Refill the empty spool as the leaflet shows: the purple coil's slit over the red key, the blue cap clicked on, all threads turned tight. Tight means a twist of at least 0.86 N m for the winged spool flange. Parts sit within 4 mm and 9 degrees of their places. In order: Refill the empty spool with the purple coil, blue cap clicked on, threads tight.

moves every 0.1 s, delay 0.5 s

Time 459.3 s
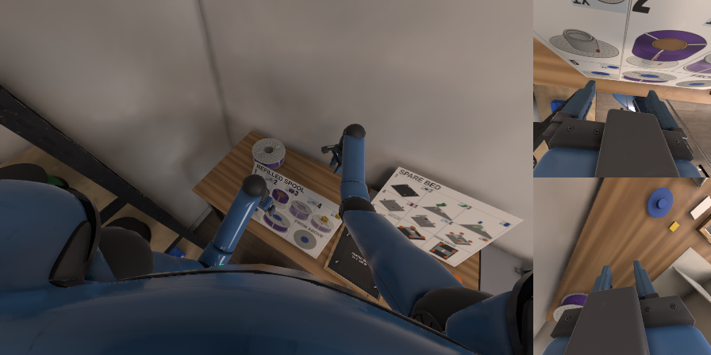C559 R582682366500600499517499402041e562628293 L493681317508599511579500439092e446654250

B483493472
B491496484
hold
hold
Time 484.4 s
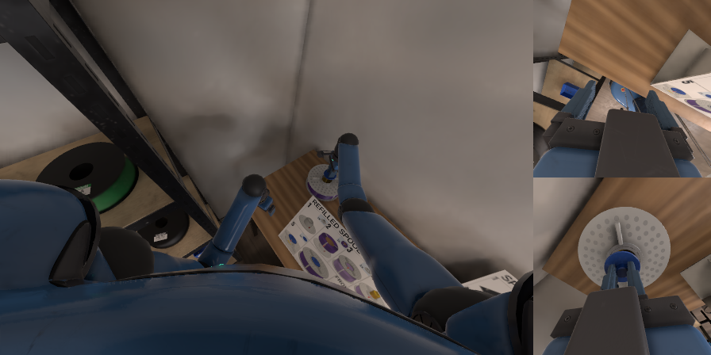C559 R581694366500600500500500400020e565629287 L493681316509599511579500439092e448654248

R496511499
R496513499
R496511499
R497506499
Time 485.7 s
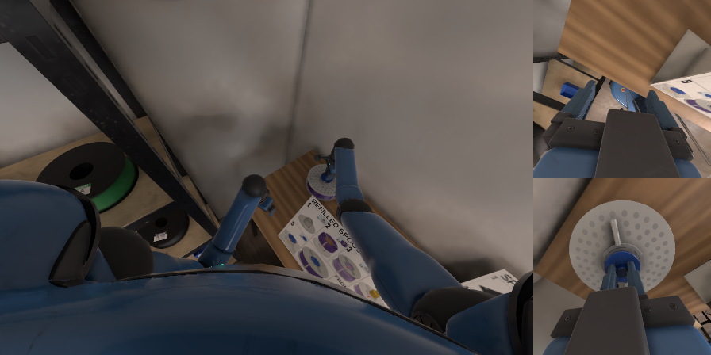C559 R579700366500600500500500400020e564629288 L493681317509599511579500439092e448654249

R500503499501500507500
R502502499
R503501500500500501500
R502501500499500498500
R501501500499500494500
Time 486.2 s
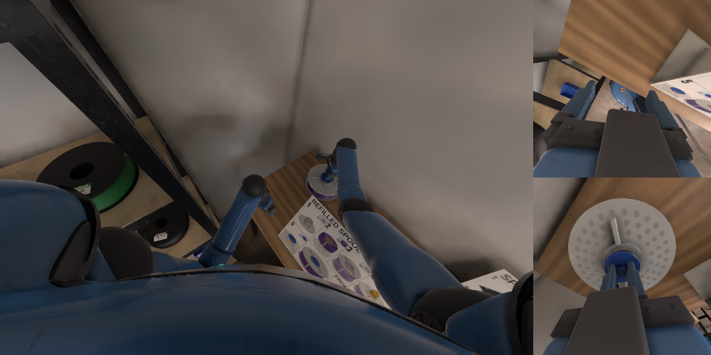C559 R578700366493600501500501400020e566629288 L493681317509599511579500439092e448654249

R499502500500500491500
R498502500500500490500
R499501500499500494500
R500500500
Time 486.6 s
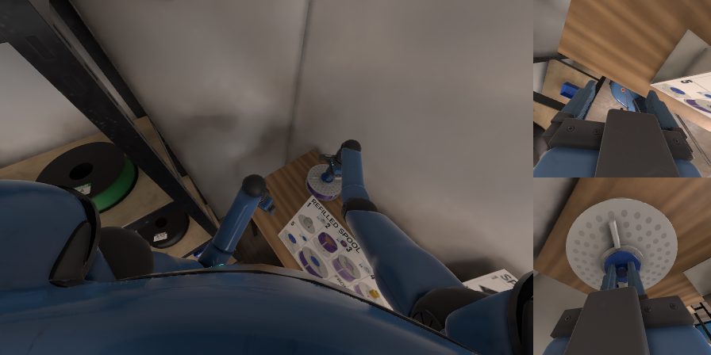C559 R579701366487599501500501400020e567628289 L493681317509599511579500439092e447654249

R500500500500500500500
hold
hold
R500502500
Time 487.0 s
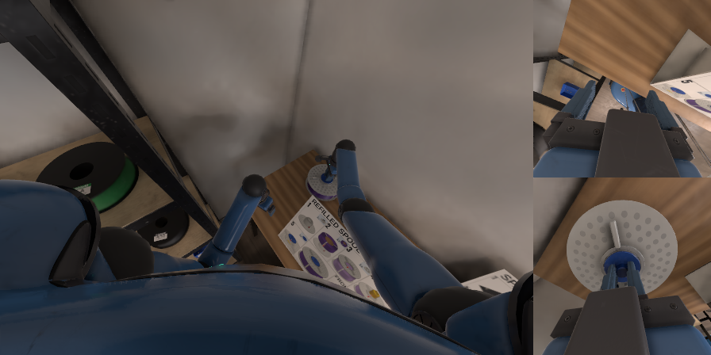C559 R579702366496600501500501400020e564629288 L493681317509599511579500439092e448654249

R500505500
R500507499
R500509499
R500511499
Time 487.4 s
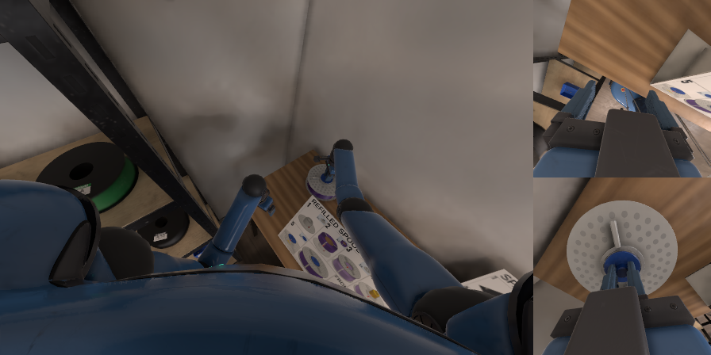C559 R579702366500600500500500400020e564629289 L493681317509599511579500439092e448654249

R500513499
R500513500
R500512500
R500509500
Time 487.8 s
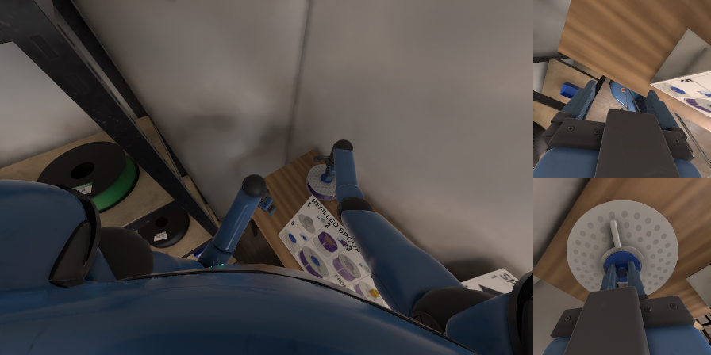C559 R579702367500600500500500400020e564628290 L493681317509599512579500439092e448654249

R500505500
R500502500
R500500500
R500499500
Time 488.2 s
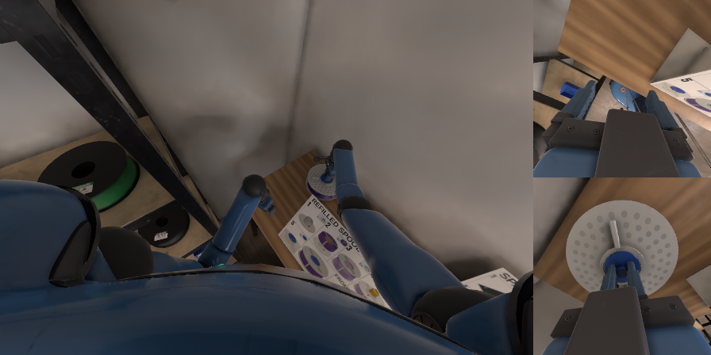C559 R579703367500600500500500400020e565628291 L494681317509599512579500439092e448654250

hold
hold
R500499500500500500516
hold
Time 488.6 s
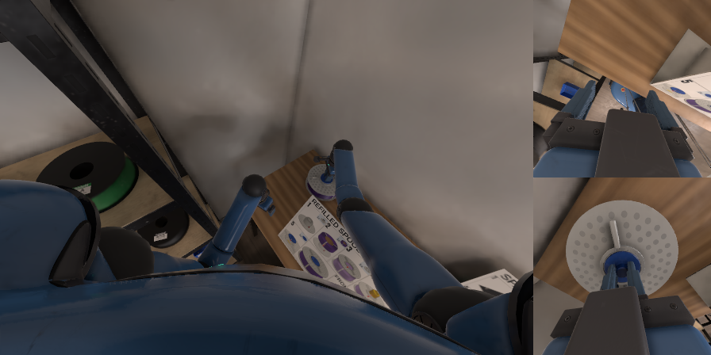C559 R579702366500600500500500400020e564629289 L493681317509599511579500439092e448654249

hold
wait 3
R499495500
R499486500
R493476501500500500511
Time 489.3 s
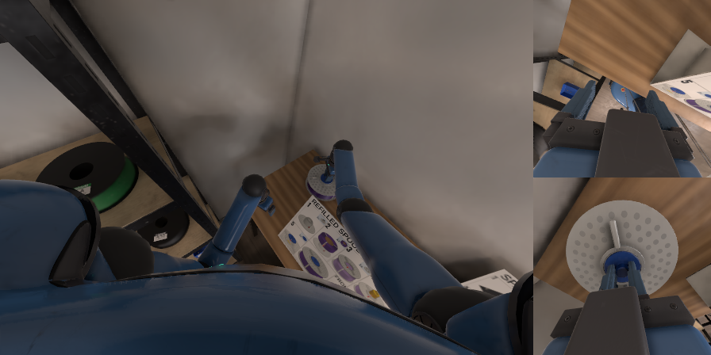C559 R579702366500600500500500400030e564629288 L493681317509599511579500439092e448654249

R484468504
R476462507500500500523
R471459508
R471459508499500500527
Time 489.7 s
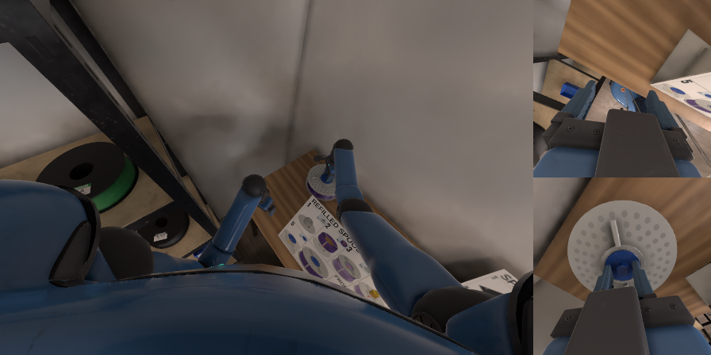C559 R579700366500600500500500400036e564629288 L493681317509599511579500439092e448654249

R473462508
R478469506500500500505
R484478504
R491487502
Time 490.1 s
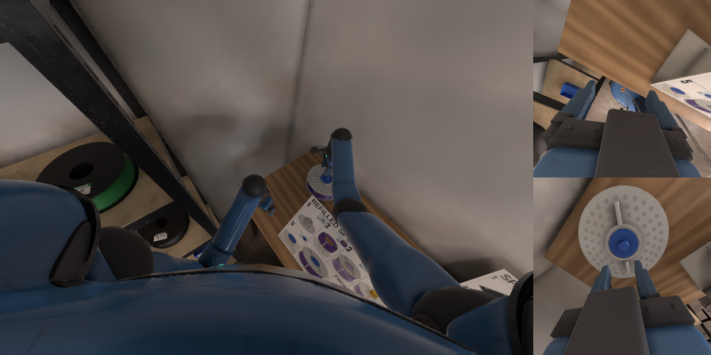C559 R571685368500600501500501400051e561630288 L493681317509599511579500439092e447654249

R497494501
R500499500
hold
hold
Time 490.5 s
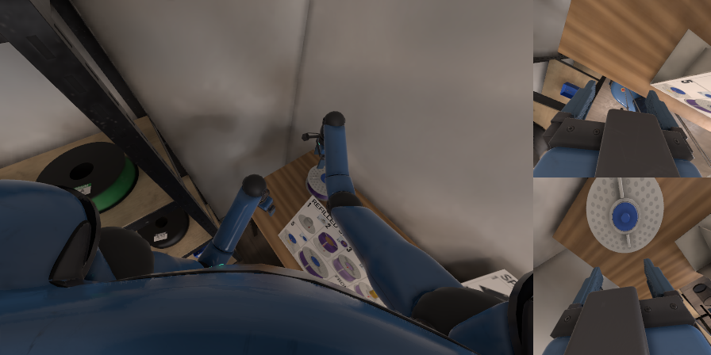C559 R560670371501600500500500400075e556626292 L493681317509599511579500439092e448654248

hold
hold
hold
hold
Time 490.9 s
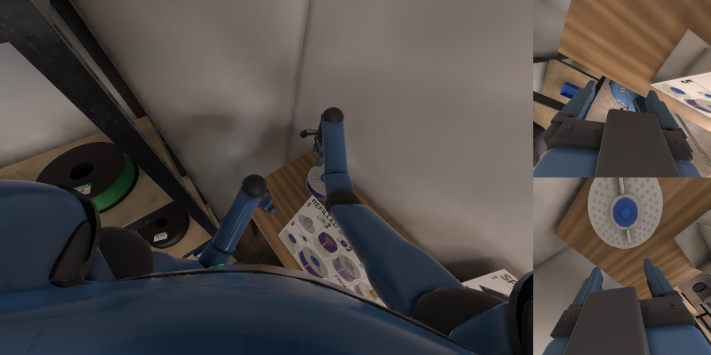C559 R558668372500600500500500400075e555625294 L493681317509599511579500439092e448654249

hold
hold
hold
hold
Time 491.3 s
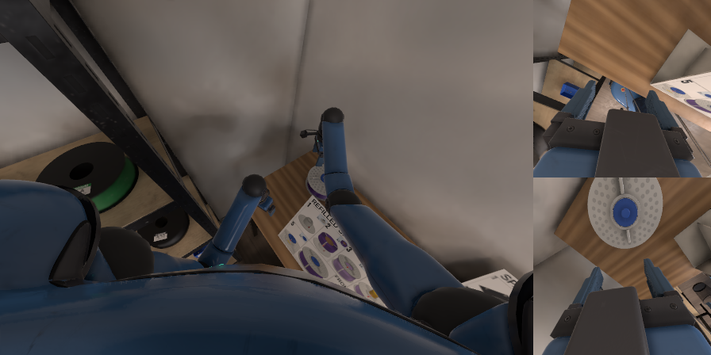C559 R558668372500600500500500400075e555625293 L493681317509599511579500439092e448654249

hold
hold
hold
hold
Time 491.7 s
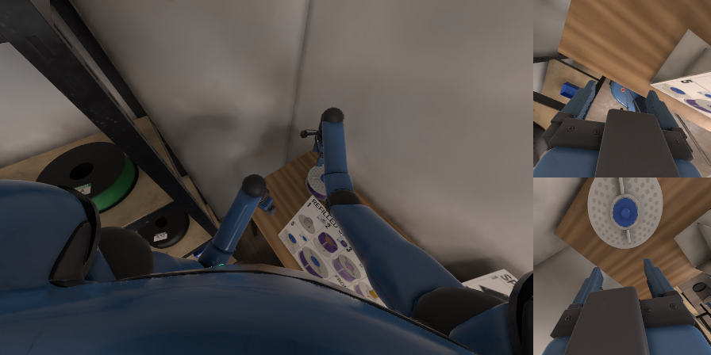C559 R558668372500600500500500400075e555625293 L493681317509599511579500439092e448654249

done
